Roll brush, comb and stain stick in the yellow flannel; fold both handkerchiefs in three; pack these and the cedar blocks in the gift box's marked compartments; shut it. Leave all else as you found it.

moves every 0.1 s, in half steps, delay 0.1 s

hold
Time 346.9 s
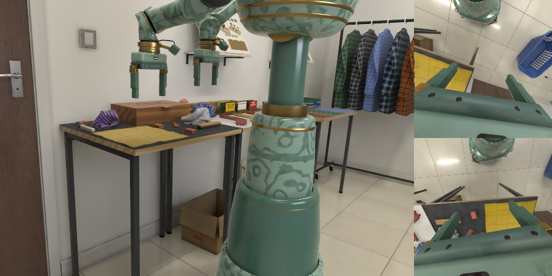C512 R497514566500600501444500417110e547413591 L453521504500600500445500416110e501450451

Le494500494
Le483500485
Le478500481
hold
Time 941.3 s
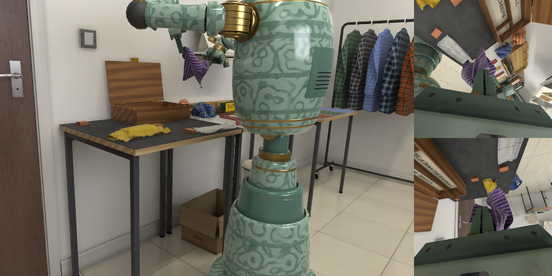C512 R492501650445569453571509431002e592474690 L469482627526586543491458590002e440457536

R513450518528502480500 L494532487501482476500
R510450515527504479500 L494530487500482477500
R509448511526502477500 L494530490501482478500
R506450506526502477500 L494530490502480477500
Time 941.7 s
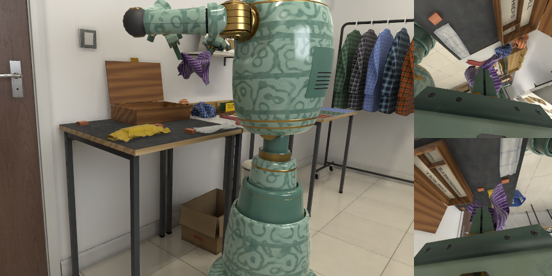C512 R494490654456585471571513431002e587459690 L468489625535581548470461587002e440464529

R504452502526502477500 L493530488502480477500
R501456502523502481500 L494526490501484478500
R500464500520502483500 L495522492501486483500
R500474500515502486500 L497518495500490488500
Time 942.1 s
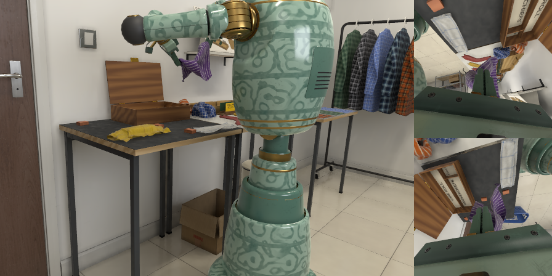C512 R495479655471595488572514432002e577444687 L466496623541573554452467581002e440470522

R502480499509500492500 L498512497499494491500
R503490501505500497500 L499504498500496496500
hold
hold
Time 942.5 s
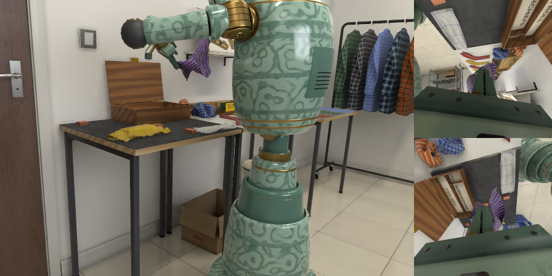C512 R495475655478598496573514433002e573437684 L465499622543570557445470578002e441473520

hold
hold
hold
hold
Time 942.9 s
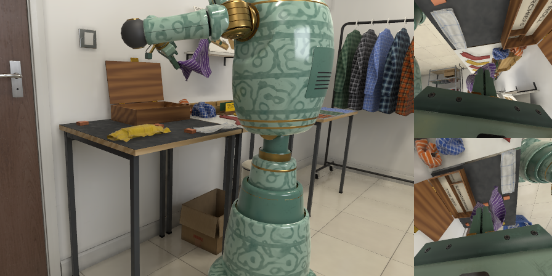C512 R495475655478598496573514433002e573437684 L465499622543570557445470578002e441473519

hold
L496508493502498496540
L494516490504496491540
L497524492504494483540
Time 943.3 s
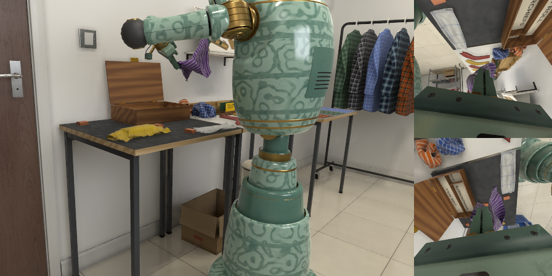C512 R495475655478597496573514433002e573437684 L465500621543570557445470578004e441474518

L505534497504492476510e507524484
R500498500 L512540504502490473500
L517542508501490468500
L517544508501492468500
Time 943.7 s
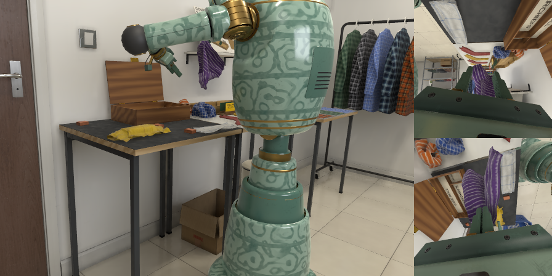C512 R495475655478597496573514433002e573437684 L466507621550561562436479574045e442479515

L516544507502492470500
L514538508502490473500
L513532506502492477500
L510524505501496483500
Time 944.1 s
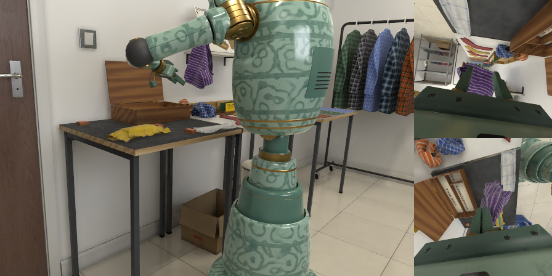C512 R495475655478598496573514433002e573437684 L469516623559547566428494569045e445489515

L507516503500496488500
hold
L503502501
L502500499500500500500
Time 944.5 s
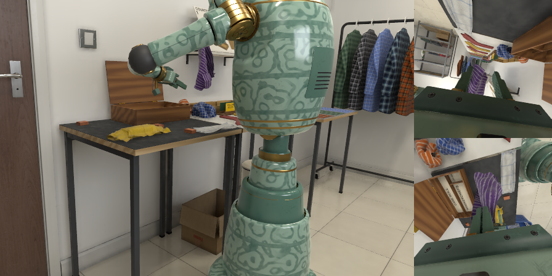C512 R495475655478597496573514433002e573437684 L470520624561541568425500567045e447493515

hold
hold
hold
hold
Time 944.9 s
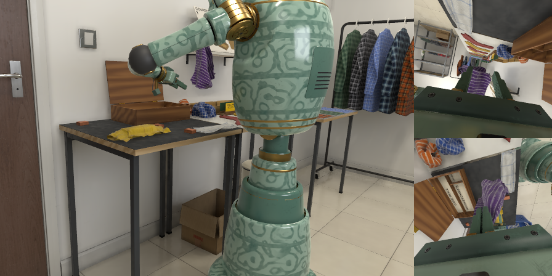C512 R495475655478597496573514433002e573437684 L471520624561541568425500567045e447493515

hold
hold
hold
hold
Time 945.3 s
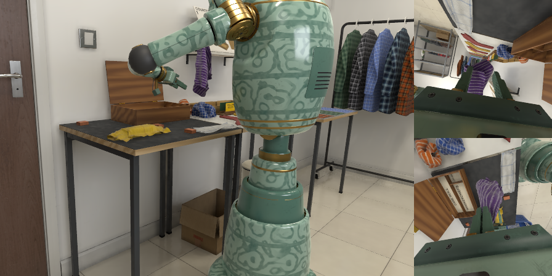C512 R495475655478597496573514433002e573437684 L471520624561541568425500567045e447493515

hold
hold
hold
hold
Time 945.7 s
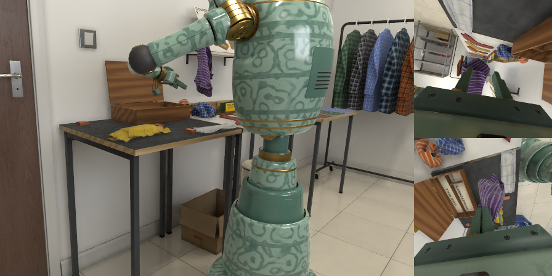C512 R495475655478597496573514433002e573437684 L471520624561541568425500567045e447493515

hold
hold
hold
hold
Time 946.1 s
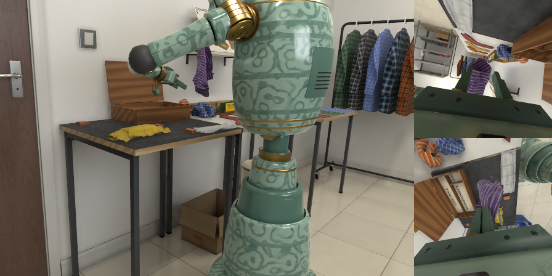C512 R495475655478597496573514433002e573437684 L471520624561541568425500567045e447493515

hold
hold
hold
hold
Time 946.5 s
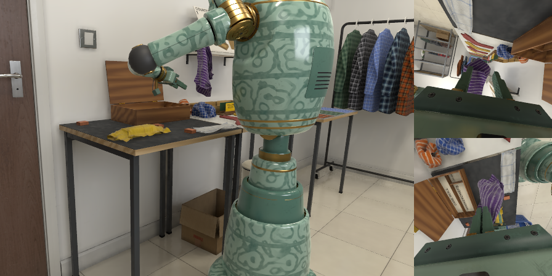C512 R495475655478597496573514433002e573437684 L471520624561541568425500567045e447493515

hold
hold
hold
hold
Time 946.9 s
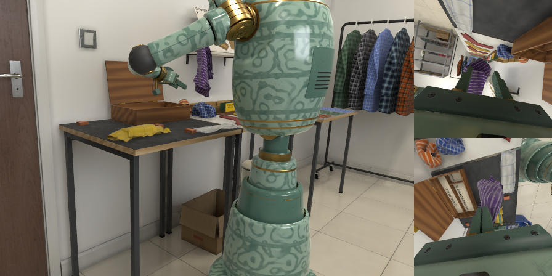C512 R495475655478597496573514433002e573437684 L471520624561541568425500567045e447493515

hold
hold
hold
hold
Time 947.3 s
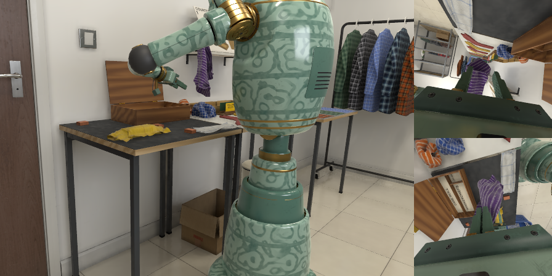C512 R495475655478597496573514433002e573437684 L471520624561541568425500567045e447493515

hold
hold
hold
hold
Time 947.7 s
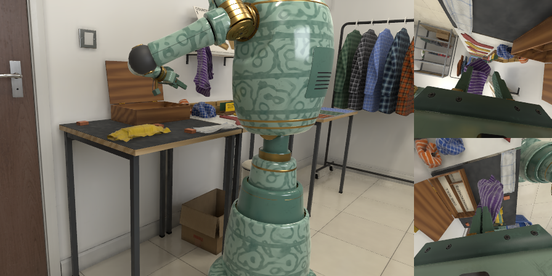C512 R495475655478597496573514433002e573437684 L471520624561541568425500567045e447493515

hold
hold
hold
hold
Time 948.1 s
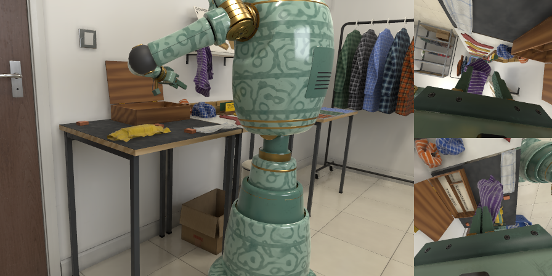C512 R495475655478597496573514433002e573437684 L471520624561541568425500567045e447493515

hold
hold
hold
hold
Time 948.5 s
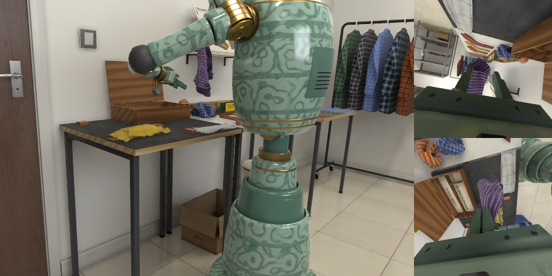C512 R495475655478597496573514433002e573437684 L471520624561541568425500567045e447493515

hold
hold
hold
hold
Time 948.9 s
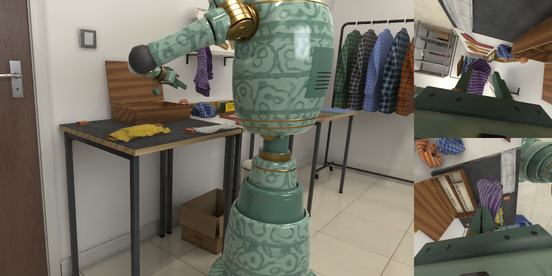C512 R495475655478597496573514433002e573437684 L471520624561541568425500567045e447493515

hold
hold
hold
hold
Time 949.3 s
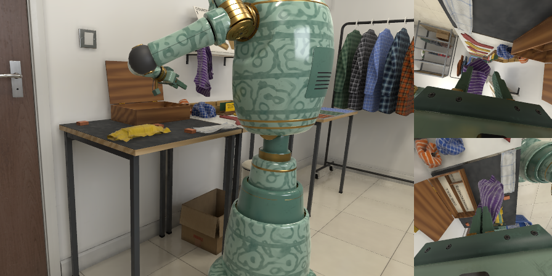C512 R495475655478597496573514433002e573437684 L471520624561541568425500567045e447493515

hold
hold
hold
hold
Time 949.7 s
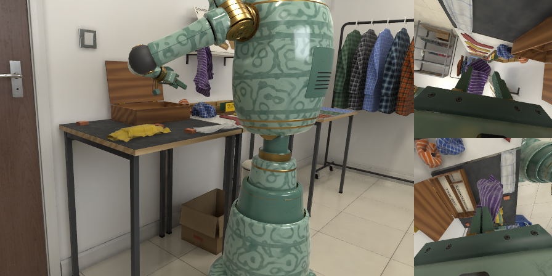C512 R495475655478597496573514433002e573437684 L471520624561541568425500567045e447493515

hold
hold
hold
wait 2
R500500500500494500500 L502498499502500499487
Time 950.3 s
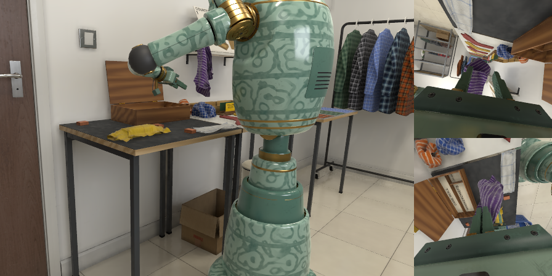C512 R495475655478597496573514433002e573437684 L471520624561541568425500567045e447493515

R497500499500488500500
R496500500500482500500 L502498499
R496502500500476500500 L502498499502498499500
R496502500500474500500 L502498499
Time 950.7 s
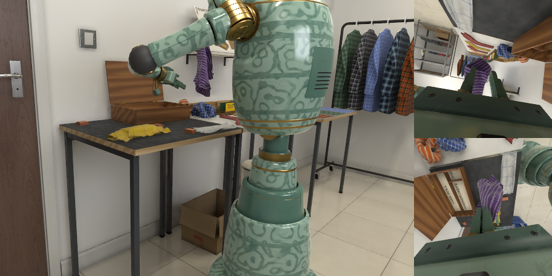C512 R495475656479598494578514439002e572438684 L471520624561540568425500567032e448493515

R494500502501474502500 L502496499502498499500
R494502502503474501500
R494502502502474499500 L502498499502498499500
R494502502500474500500 L503498498
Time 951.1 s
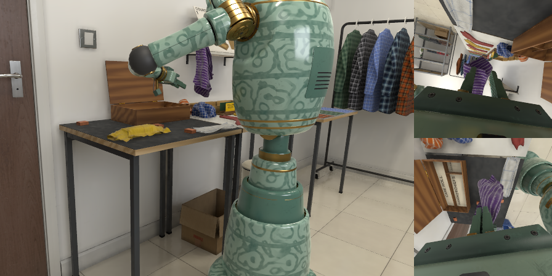C512 R493476656480598491589514457002e570441684 L471519624560539570424500566032e448493514

R494502502501474502500
R494500502501474502500 L502498499502498499500
R496500500500474500500 L501498497
R496502500502474499500 L501496497502498499500
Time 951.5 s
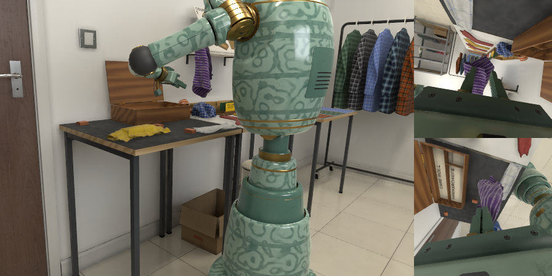C512 R492476656482598487596514476002e568444684 L471519623560537571424500565032e448494513

R494502502501474502500 L502496499
R494500502501474502500 L502498499501498497500
R496500500500474500500 L502498499
R496502500502474499500 L503498498502498499500
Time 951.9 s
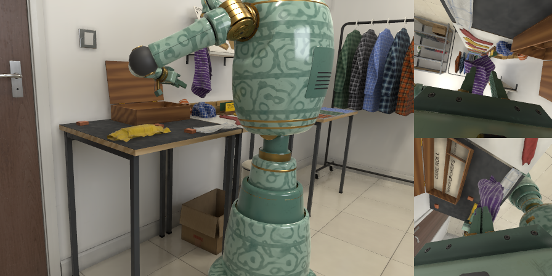C512 R490477657485598485599515496002e566446683 L471519623559536572423500563032e448494512

R494502502502474499500 L503498498
R495502503500474500500 L503498498502500499500
R495502503501474502500 L502498499503500498500
R495500503501474502500 L502498499502498499500
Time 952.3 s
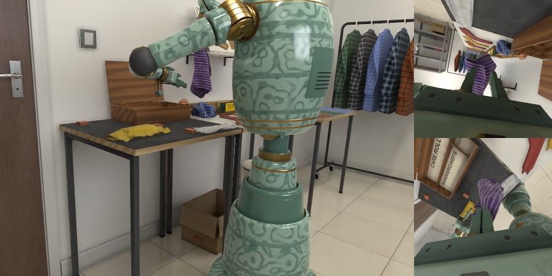C512 R489477657489598482598514516002e562447682 L472519623559535573422500563032e449495511

R497500502500474500500 L502496499502498499500
R496502500502474499500
R494502502502474499500 L502498499502498499500
R495500503501474502500 L503498498
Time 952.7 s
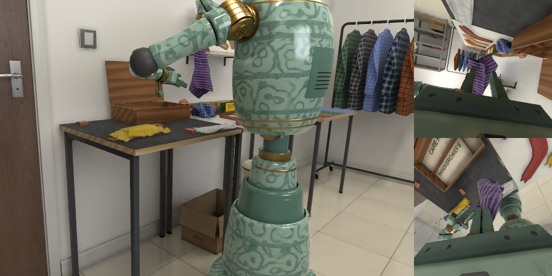C512 R488478658492598481593514535002e559448680 L472518623559533574422500562032e449495510

R497500502501474502500 L502498496502498499500
R497502502500474500500 L501496497
R494502502500474500500 L502496499502498499500
R494500502503476501500
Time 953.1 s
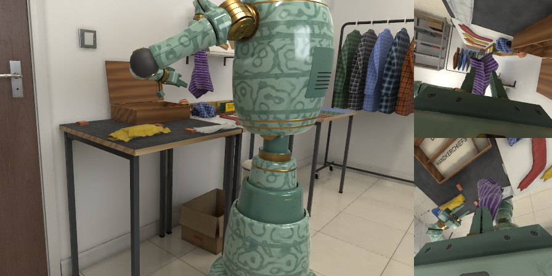C512 R487478659496598480583514553002e556449679 L472518622558532575421500561032e449495509

R497500502503482501500
R498500501500486500500 L501498497502500499500
R498500501500490500500
R500500500500494500500 L502500499
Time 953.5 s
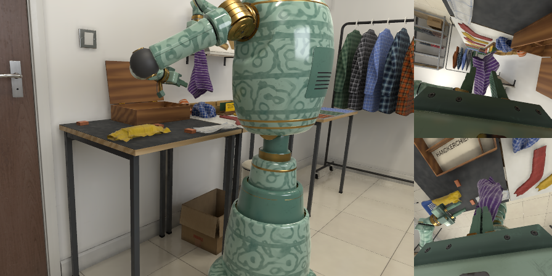C512 R486479659499598481575514565002e554450677 L472518622557531576420500560032e450496509

hold
hold
hold
hold
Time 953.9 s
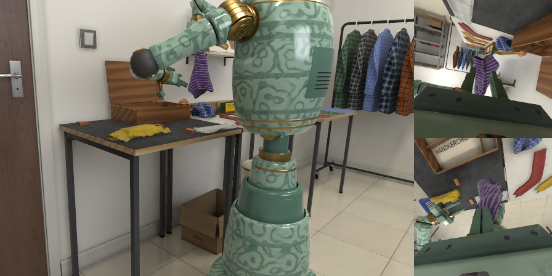C512 R485479659500598480573514567002e553450677 L472518622557531576420500560032e450496509

hold
hold
hold
hold
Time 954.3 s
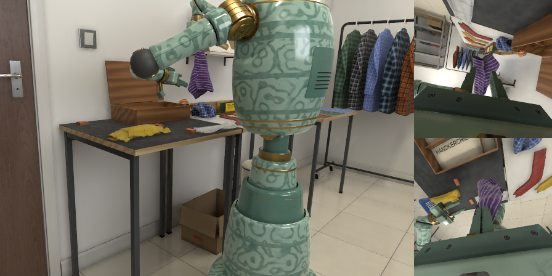C512 R485479659500598481573514567002e553450677 L472518622557531576420500560032e450496509

hold
hold
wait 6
L500502507500504500500
L500508514500508500500
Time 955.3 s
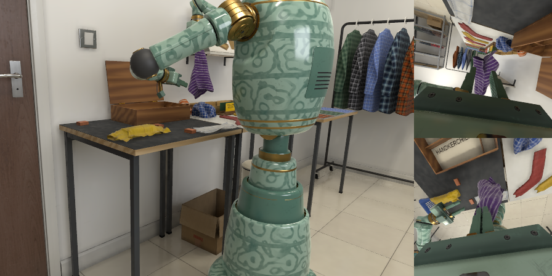C512 R485479659500598481573514567002e553450677 L472518622557531576420500560032e450496509

L498514523502512499500
L494516528501516497500
L493516530501520497500
L496518531502520499500
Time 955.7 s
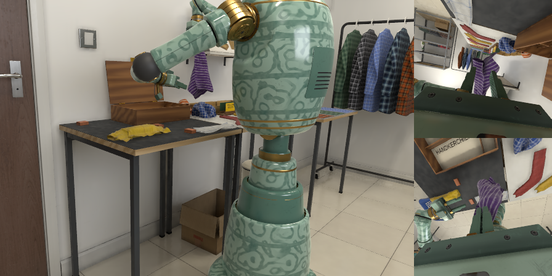C512 R485479659500598481573514567002e553450677 L472520627565529570426501567032e450499517

L498516527502516499500e513516558
L497512521502512499500e516518549
L498510515502510499500e515514538
L499506510500506500500e511508529
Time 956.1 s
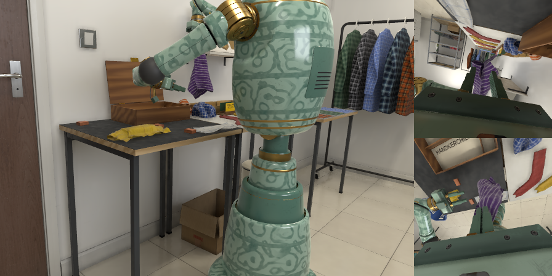C512 R485479659500598481573514567002e553450677 L470524633574527562436501577032e453502530

L499502506e505506516
L501500502e500502504
L502500499500500500500
hold
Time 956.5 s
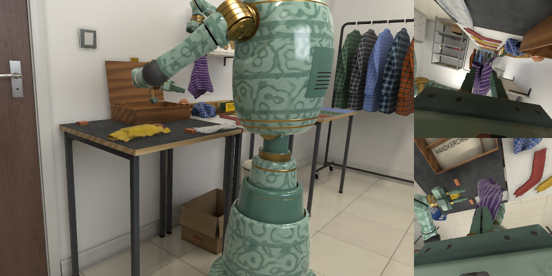C512 R485479659500598480573514567002e553450677 L470525634576527559438501578032e454503534

hold
L506494506500502500490
L512490511502506499500e507504519
L520484516503508498500e513508528
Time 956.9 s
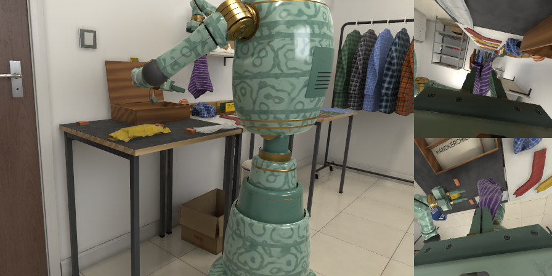C512 R485479659500598481573514567002e553450677 L470525635576527559439501579021e454503535

L524480520502510496500e511504533
L527478523502510496500e513502539
L527480523502510496500e517504539
L530484521502510496500e516502537
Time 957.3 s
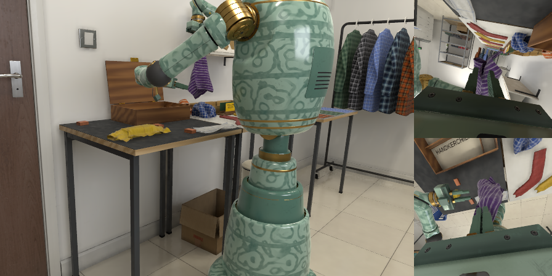C512 R485479659500598481573514567002e553450677 L475521639581524554444500583022e457504542

L532490520502510496500e514502534
L531498519502508499500e516506530
L526502515502506499500e520512525
L520504509e516510518
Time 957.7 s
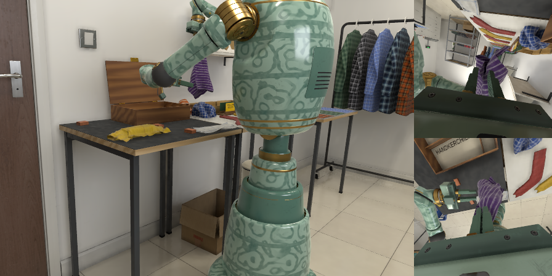C512 R485479659500598481573514567002e553450677 L482519644585521548451500587022e460505550

L515504505500502500500
L508500502500502500500
hold
hold
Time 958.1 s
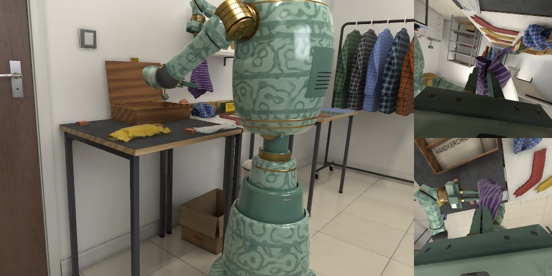C512 R485479659500598481573514567002e553450677 L485520646586521546453500588022e463506552

hold
L506500501
L512502504
L520506506
L524506508
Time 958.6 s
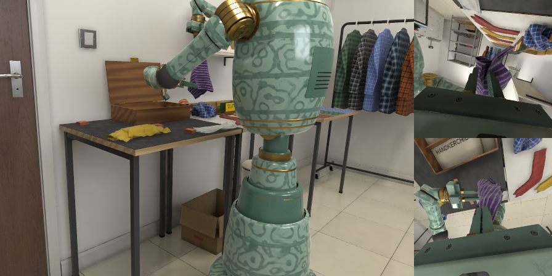C512 R485479659500598481573514567002e553450677 L486520646586521546453500588022e463507553

L526506512
L525504513
L522504512
L518504510
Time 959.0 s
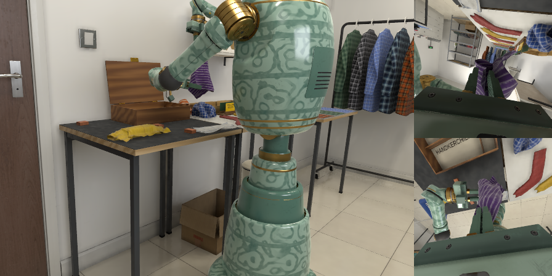C512 R485479659500598481573514567002e553450677 L491521649586521546453500588022e466508554

L513502506
L509500504
L506500501
L503500501
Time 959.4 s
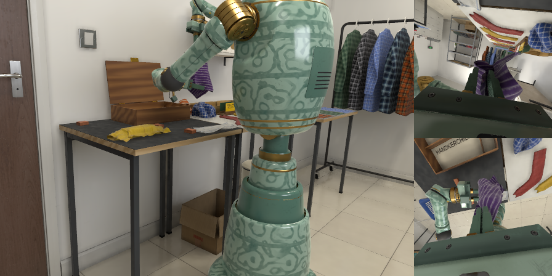C512 R485479659500598481573514567002e553450677 L494522651586521546453500588022e467509556

hold
hold
L502498499500500500497
hold
L499500498
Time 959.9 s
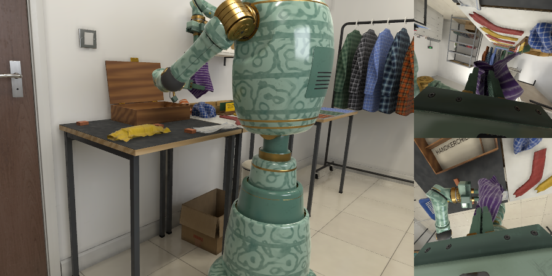C512 R485479659500598481573514567002e553450677 L495522651586521546453500588020e467509556

L499500498500500500497
hold
L502498499500500500497
hold
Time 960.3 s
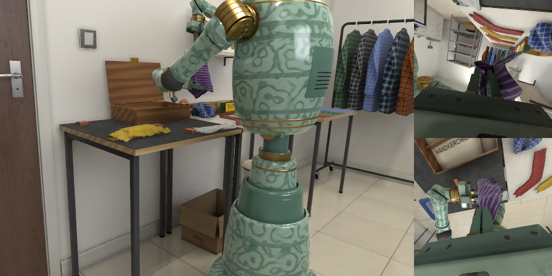C512 R485479659500598481573514567002e553450677 L494522651586521546453500588016e467509556

L500500500500500500497
L500500500
L502498499500500500497
hold
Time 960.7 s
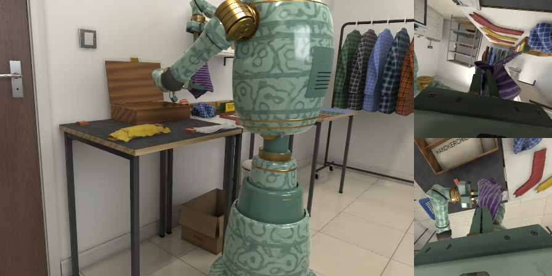C512 R485479659500598481573514567002e553450677 L494522651586521546453500588009e467509556

L502500499500500500497
hold
hold
L500498500500500500508
